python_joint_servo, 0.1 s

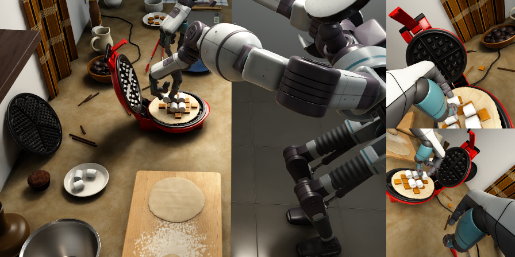R joints 125 59 -68 120 84 -76 27, 679 -168 139, 1 0 -100, 82 57 0, 13, tips 21 34 154, 23 81 155, 8 54 93. L joints -15 142 61 117 78 -66 83, 723 76 118, 0 -1 -100, -100 -3 0, 4, tips 22 -40 153, 24 -76 155, 8 -55 91. Torso joints 293. Camera 727 1212 999, -6 -74 -67, -100 9 0
right.servo_j([2.187, 1.027, -1.189, 2.086, 1.462, -1.323, 0.476])
right.gripper.move(0.013)
right.move_thumb(0.021, 0.034, 0.154)
right.move_index(0.023, 0.081, 0.155)
right.move_middle(0.008, 0.054, 0.093)
left.servo_j([-0.267, 2.477, 1.071, 2.045, 1.363, -1.149, 1.448])
left.gripper.move(0.004)
left.move_thumb(0.022, -0.040, 0.153)
left.move_index(0.024, -0.076, 0.155)
left.move_middle(0.008, -0.055, 0.091)
torso.move(0.293)

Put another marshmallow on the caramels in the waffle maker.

right.servo_j([2.188, 1.027, -1.189, 2.088, 1.461, -1.323, 0.477])
right.move_thumb(0.021, 0.035, 0.154)
right.move_index(0.023, 0.082, 0.155)
right.move_middle(0.008, 0.054, 0.092)
left.servo_j([-0.306, 2.485, 1.089, 2.052, 1.324, -1.199, 1.530])
left.gripper.move(0.003)
left.move_thumb(0.022, -0.042, 0.153)
left.move_index(0.024, -0.075, 0.154)
